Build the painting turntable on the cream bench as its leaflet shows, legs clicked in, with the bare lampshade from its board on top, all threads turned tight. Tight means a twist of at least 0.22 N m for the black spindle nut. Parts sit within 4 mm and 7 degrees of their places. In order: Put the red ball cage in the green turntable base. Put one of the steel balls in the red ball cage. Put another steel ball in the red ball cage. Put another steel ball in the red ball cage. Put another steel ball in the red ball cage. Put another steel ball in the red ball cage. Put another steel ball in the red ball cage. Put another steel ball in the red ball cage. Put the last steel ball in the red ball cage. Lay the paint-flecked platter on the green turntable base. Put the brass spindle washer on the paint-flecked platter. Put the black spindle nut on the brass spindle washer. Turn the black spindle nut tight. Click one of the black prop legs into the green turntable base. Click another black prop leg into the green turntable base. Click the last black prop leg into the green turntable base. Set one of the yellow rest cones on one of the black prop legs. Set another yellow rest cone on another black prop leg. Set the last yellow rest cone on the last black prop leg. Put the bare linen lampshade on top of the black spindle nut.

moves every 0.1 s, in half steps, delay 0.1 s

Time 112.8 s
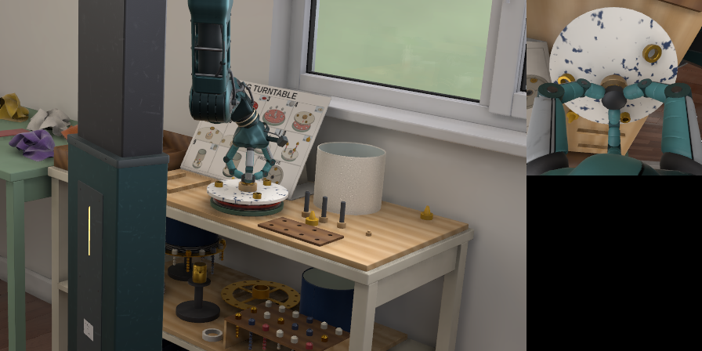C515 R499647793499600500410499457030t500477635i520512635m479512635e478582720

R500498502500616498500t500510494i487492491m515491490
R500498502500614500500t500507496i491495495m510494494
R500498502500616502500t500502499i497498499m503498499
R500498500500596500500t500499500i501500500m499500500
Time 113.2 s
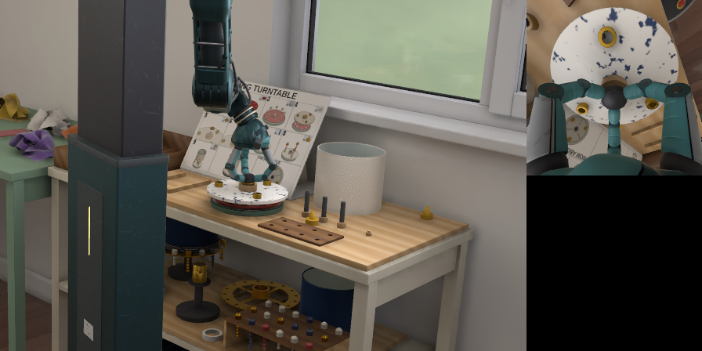C515 R499647793500600501408500538030t500477636i520512635m479512635e478577735

R500498500498514500500t500498500
R500500502498432502500t500498500i501501500m499501500
R500500500500392502500t500498500i501501500m498501500
R500500498502386500500t500498500i502501500
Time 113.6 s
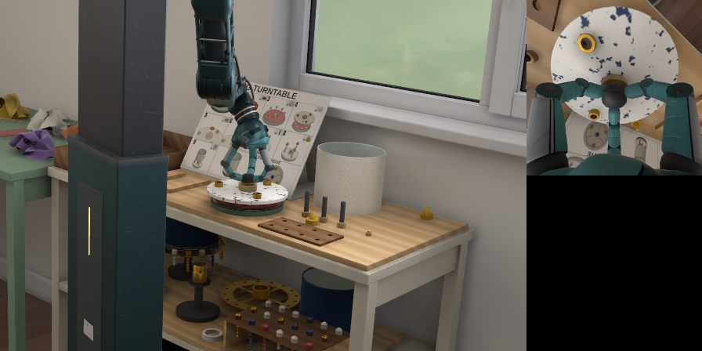C515 R499647793500600500415500553034t500474636i522513636m478512636e479575738

R500500498502384500500
R500500500500384500500
R500500500500384500500t500499500m499501500
R500500500502386500500t500504501i498499501m502499501
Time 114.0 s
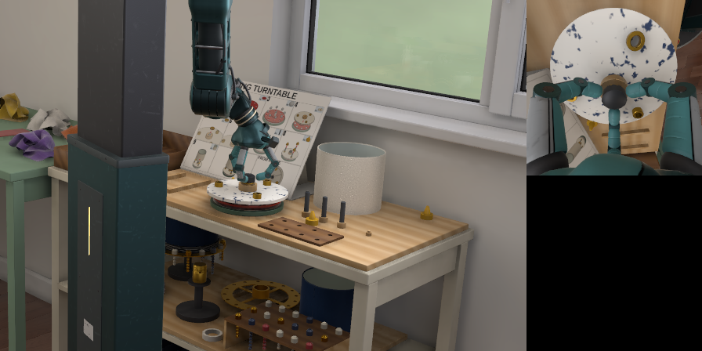C515 R499646793500600499404499473038t500473636i524514636m476514636e478581723

R500500498502394500500t500505501i497498501m504498501
R500500498502404502500m504498500
R500500500502458502500t500500499i499499499m502499499
R500502500502532500500t500506495i492495494m509495493
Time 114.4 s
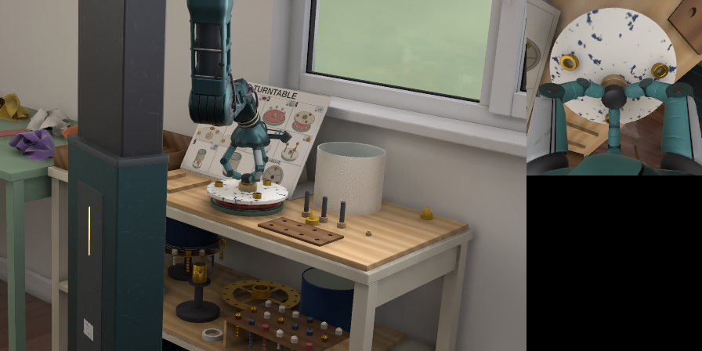C515 R499646793500600499454499411033t500476637i521512637m478512637e479584713

R498502500500584500500t500511492i485492489m516491488
R500500502500606500500t500509495i489494493m512493492
R500498502502614500500t500509495i489494493m512493492
R500498502502616500500t500510495i488493493m513492492
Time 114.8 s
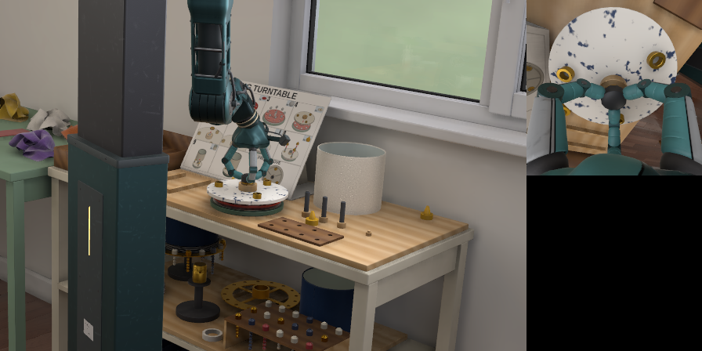C515 R499647793499600500412499452030t500477635i520511634m480512635e478582720

R500498502500618500500t500510494m513492491
R500498502498616500500m513492492
R500498502498616500500t500506497i493496496m508495495
R502498502498616500500t500501499i499499499m502499499
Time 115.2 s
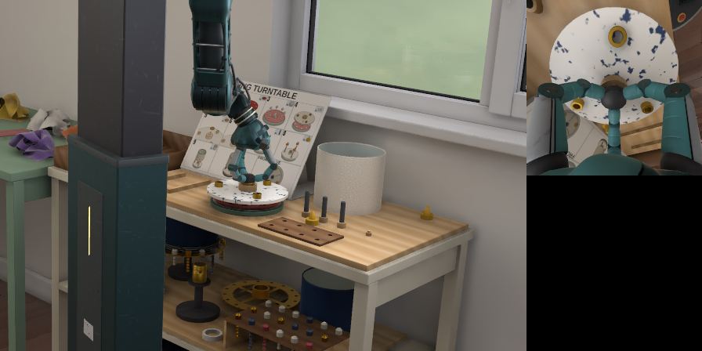C515 R499647793500600501403500523030t500477635i520511634m480512635e478578731

R502498500498582500500t500499500i501500500m499500500
R500498500500498502500t500498500i501501500m499501500
R500498500500422502500t500498500i501501500m498501500
R500500498500390502500t500497500i501501500m498501500
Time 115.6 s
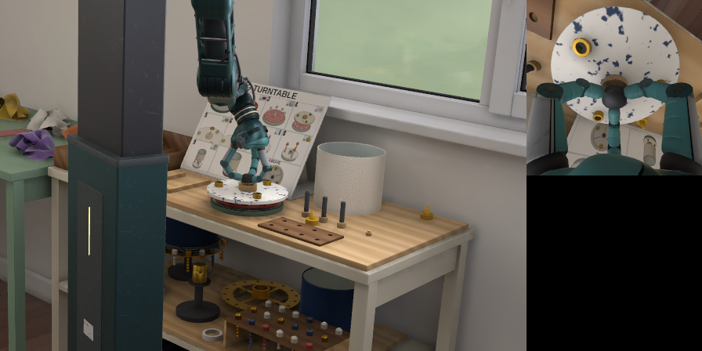C515 R499647793500600501419500558033t500475636i522513635m479512636e479576737

R500500498500384500500m498501500
R500500498500384500500i501500499
R498500500500384500500
R500502500500384500500
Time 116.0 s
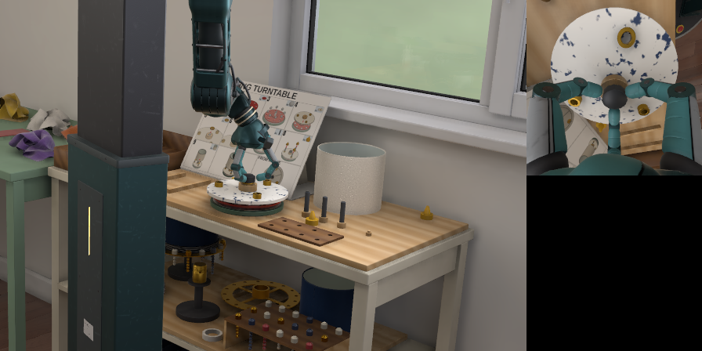C515 R499646793500600500402500479037t500472636i523513635m477513636e478581723

R500502498502388500500t500505501i498499502m503498501
R500500498502396502500
R500500498502410502500m504498501
R500500500502472500500t500501499i498499499m503498498
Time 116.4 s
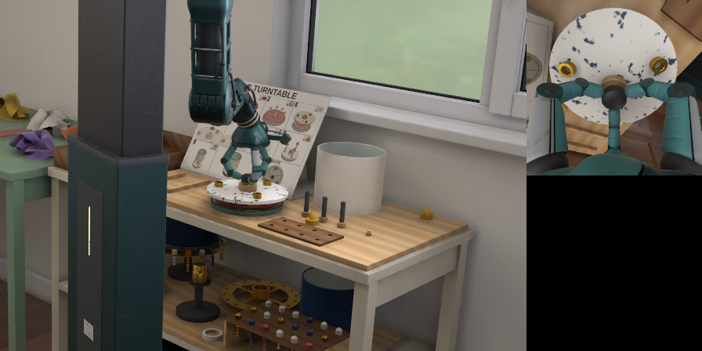C515 R499646793500600499445499416033t500476637i522513636m478513637e478584713

R500502500500546500500t500507495i490494494m511494493
R498502500500592502500t500511492i485491489m517490487
R500500500500608500500t500509495i489494493m513493492
R500498500500614500500t500509495i489494493m512493492
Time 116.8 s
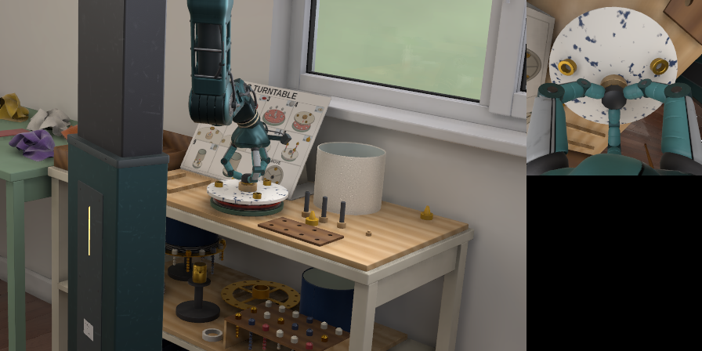C515 R499647793499600500427499431030t500477636i520512635m480512636e478583716

R500498500500616500500m513492492
R500498500500616500500
R500498500500616500500t500508495i490494494m512493492
R500498500500616500500t500504497i495497497m506496496
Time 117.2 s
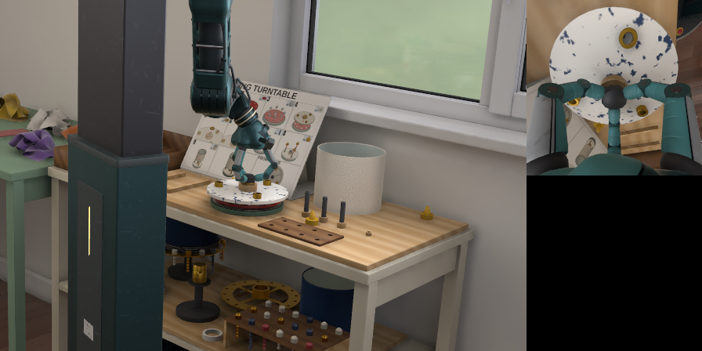C515 R499647793500600501400499507030t500477636i520512635m480512636e478580728

R500498500498614500500t500500499i499500500m501500500
R500498500498566500500t500499500i501500500m499500500
R502498500498478500500t500498500i501501500m499501500
R500500500500412500500t500498500i502501500m498501500
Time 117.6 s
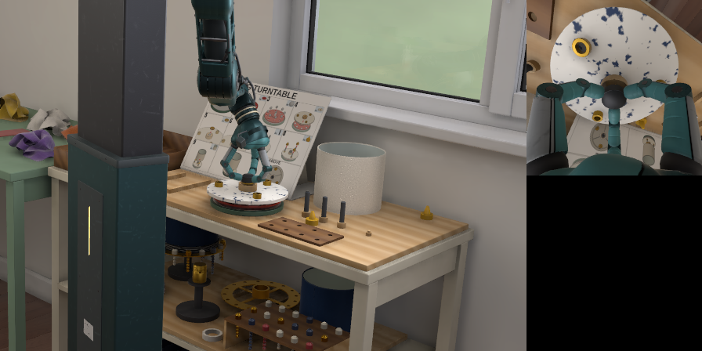C515 R499647793500600500427500569033t500475636i521512636m479512636e479574740

R500500498500386500500t500498500i502501500m497501500
R500500498500384500500t500498500
R500500500500384500500t500498500m498501500
R500500500502384500500i501501500
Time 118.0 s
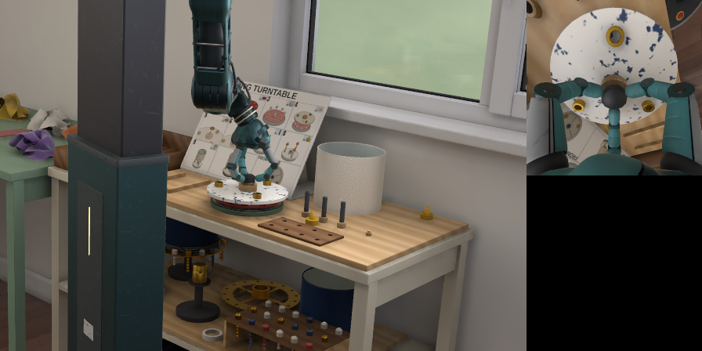C515 R499646793500600499400500496038t500473636i523513636m477514636e477580726

R500500500502384500500m499501500
R500500498502388500500t500506501i497498501m504498500
R502500498502396500500t500505501
R502500500502412502500t500505500
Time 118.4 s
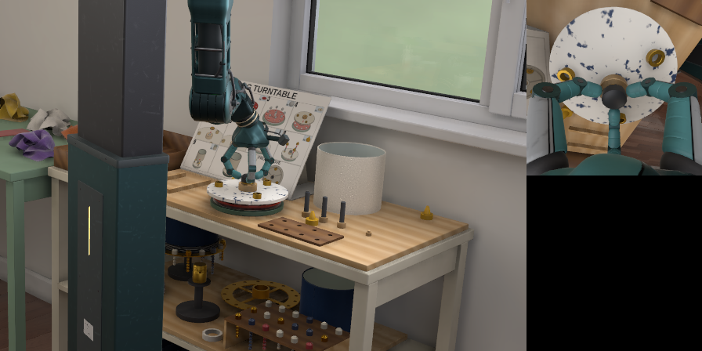C515 R499647793500600499434499425036t500474636i523513636m477513636e478583714

R500500500502446502500t500500499i498499499m502499499
Rt500506496i491495494m509495494
Rt500511492i485491488m516491488
R500500500t500513492i484491488m517490487
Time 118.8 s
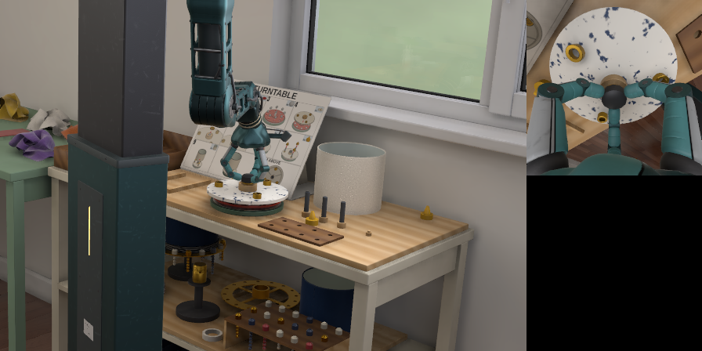C515 R499647793500600500462500407031t500476636i520512636m479512636e479584712

R500498500500508500500t500509495i488493492m513492492
R500498500500542500500t500506497i491495495m509494495
R500500500500576500500i492495496m509495495
R500500500500598500500i492495495
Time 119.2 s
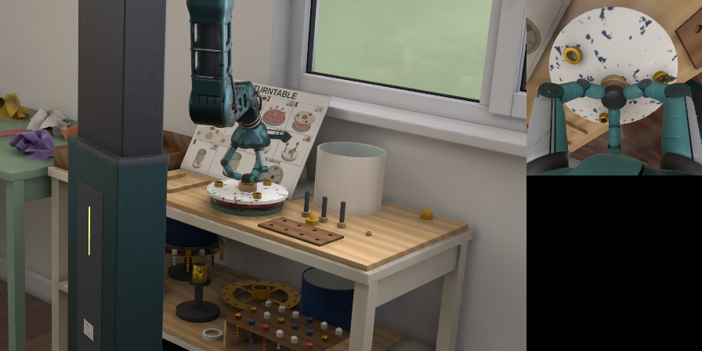C515 R499647793499600500451499413030t500477636i520512635m479512635e478584713

R500500500500610500500t500507496i491495495m510494494
R500500502500616500500i490494494m511493493
R500498502500616498500
R500498502500614500500
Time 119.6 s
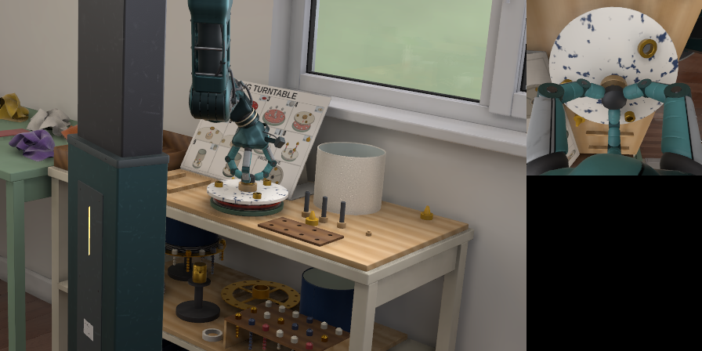C515 R499647793499600501402499480030t500477636i520512635m479512635e477581725

R500498502500616500500i491495495m510494494
R500498502498616502500t500503499i496497498m505497498
R500498502498612502500t500499500i500500501m500500501
R500498502500550500500i501500500m499501500
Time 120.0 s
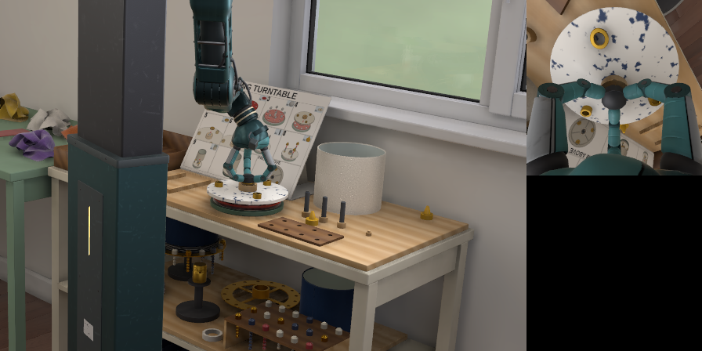C515 R499647793500600500419500558031t500476636i520512636m479512636e480574740

R500500500500462500500t500498500i501501500m498501500
R500502500500402502500t500498499i501501499m498501499
R500500498500386502500t500497499i502501499m498501499
R500500500500384500500m498501500
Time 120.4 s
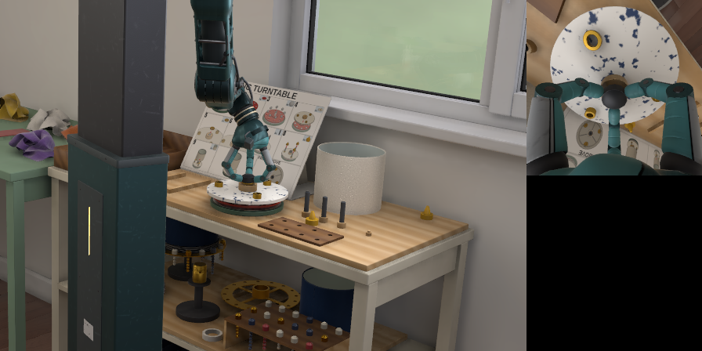C515 R499647793500600500406500533036t500474636i522513636m477513636e478578732

R500500500500384500500t500499500
R500502500500384500500t500499501i501501501
R500502498502384500500t500502501m500500501
R500500498502390502500t500506501i497498501m504498501
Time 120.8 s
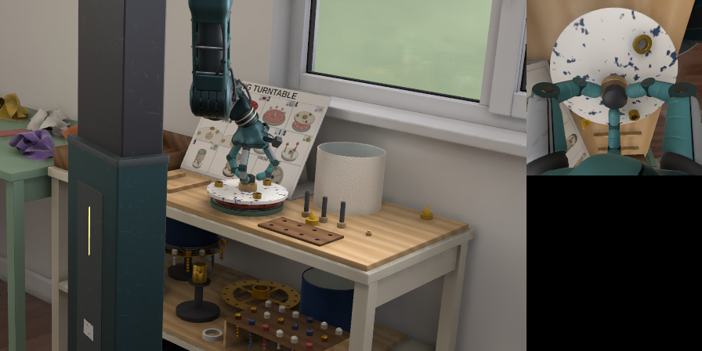C515 R499647793500600499408499461039t500472636i524514635m476514636e478582721

R500500500502398502500
R500500502502432500500i496498500m504498500
R500500500502504500500t500502497i495497497m506497496
R498500498502566502500t500508494i488493492m513492491
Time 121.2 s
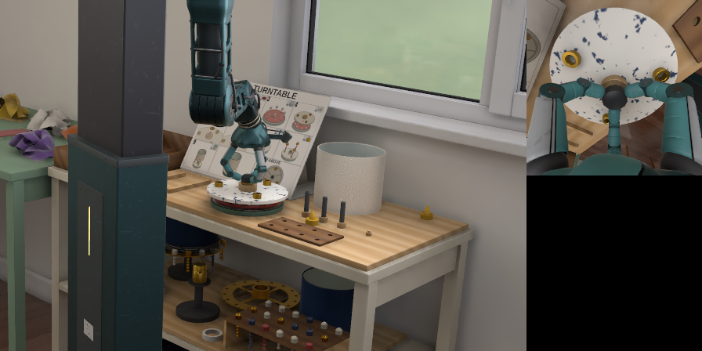C515 R499647793500600499453500412033t500476637i522513637m478513637e478584713

R498500500500600500500t500513491i483490487m519489486
R500500500500610500500t500512493i485491489m516490488
R500498500500616498500t500511494i486492491m515491490
R500498500500616500500t500510494i487492491m514492490
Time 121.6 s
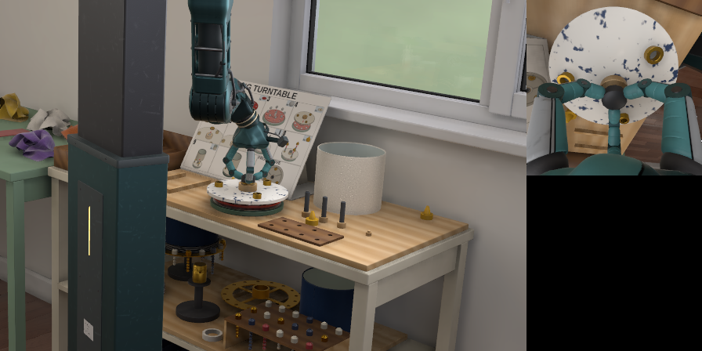C515 R499647793499600500407499463030t500477635i520512635m480512636e478581723

R500498500500616500500t500509495i488493492m513492491
R500498500500616500500t500507496i490494494m510494493
R500498502498616500500t500503499i496498498m504497498
R500498500498606500500t500499500i500500501m500500501
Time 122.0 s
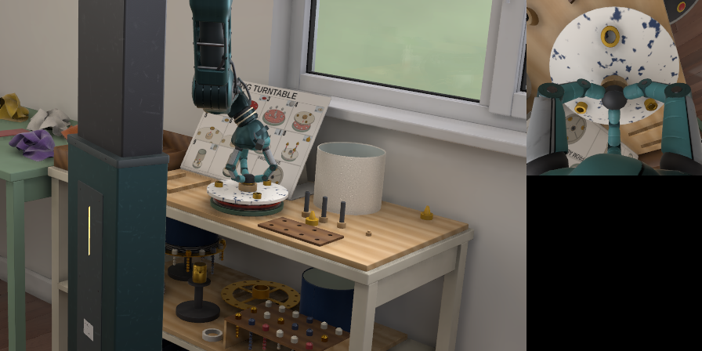C515 R499647793500600501410500544030t500477635i520512635m480512636e479575738

R500498500500532500500i501501500m499501500
R500500502500446500500t500498500i501501500m499501500
R500500500500396502500t500498499i502501499m498501499
R500498498500384500500t500497500m497501500
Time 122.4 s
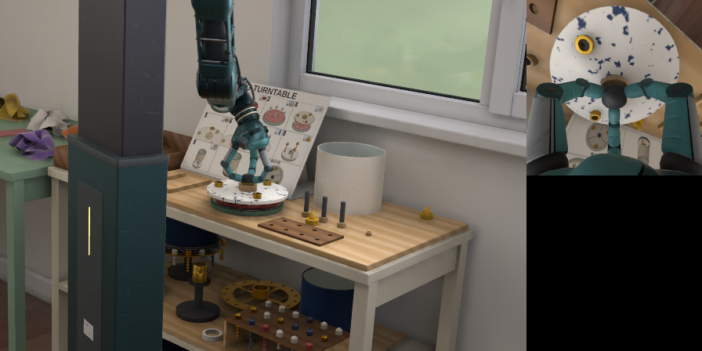C515 R499647793500600500412500548034t500474636i522513636m478513636e478577735

R500500498500384500500i502501500
R500500500500384500500
R500500500502384500500m499501500
R500500498502386500500t500503501i499499501m502499500
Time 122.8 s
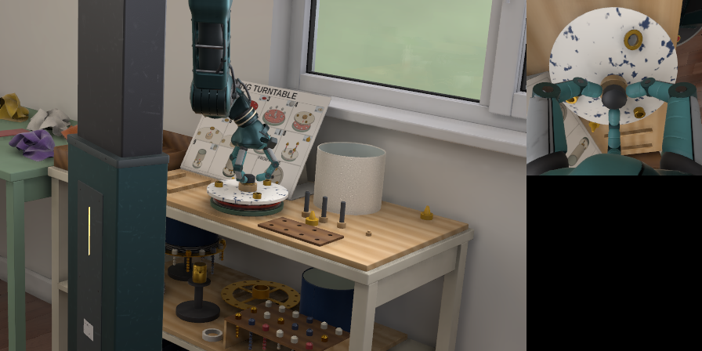C515 R499647793499600499406499467039t500472636i524514636m476514636e478582721

R500502498502392500500t500506501i497498501m504498500
R500500500502398500500
R500500500502444500500t500499500i498499500m501499500
R500500500502520500500t500502497i495497497m505497497
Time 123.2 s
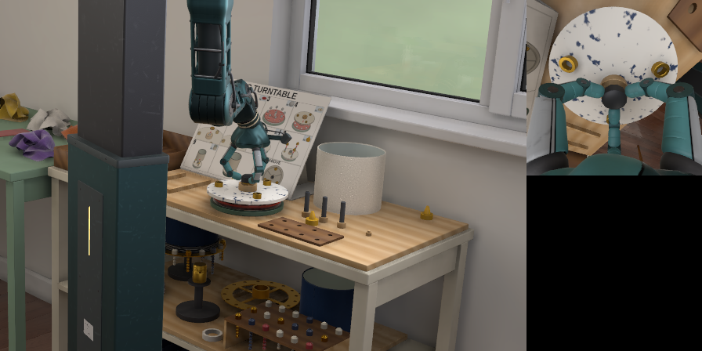C515 R499647793500600499447499415033t500476637i522513637m478512636e478583714

R500500500500576502500t500508494i488493492m512493492
R500500500500602500500t500514491i483490487m517490487
R500500502500612500500t500512493i485492490m516491489
R500498502500616498500t500511494i487492491m514492490
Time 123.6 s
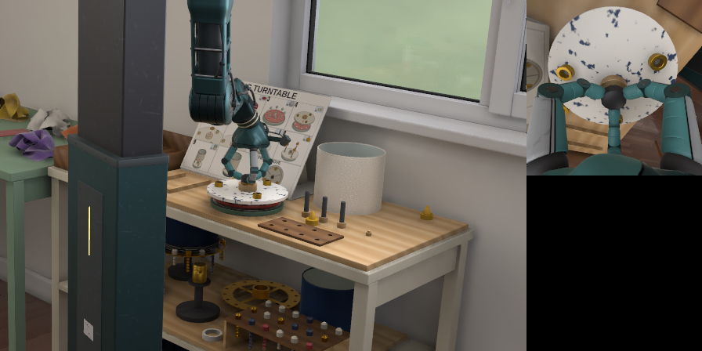C515 R499647793499600499420499440030t500476635i519511635m480512635e478583717

R500498502500618498500t500510495i488493492m513492491
R500498502500618500500t500509495m513492492
R500498502500616500500t500506497i492495496m509495495
R502498502500616500500t500502499i497498499m503498499
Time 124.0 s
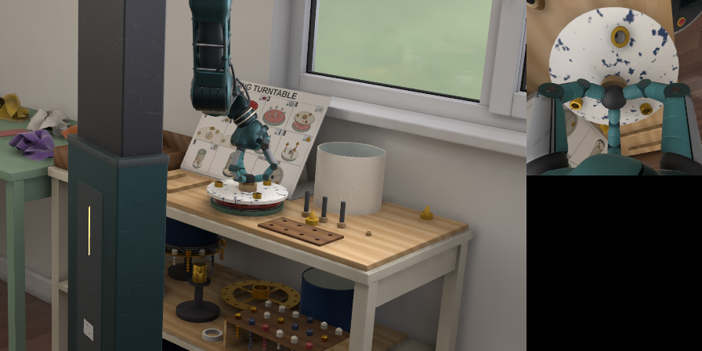C515 R499647793500600501404500529030t500477636i520511635m480512635e478577735

R502498500500594500500t500499500i501500500m499500500
R502498500498514502500t500498500m499501500
R500500500498434502500t500498499i501501499m498501499
R498500500500392502500t500498499i501501499m498501499
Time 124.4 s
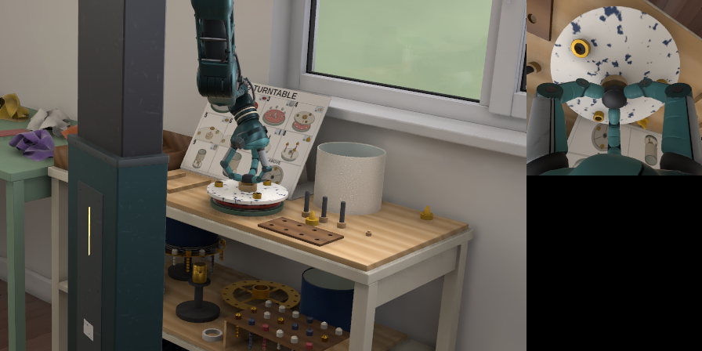C515 R499647793501600500421500561033t500475636i522513636m479512636e479575738

R500500498500384502500t500498500i501501499m498501500
R500500498500384500500t500498500m498501500
R500502498500384500500
R500502498502384500500
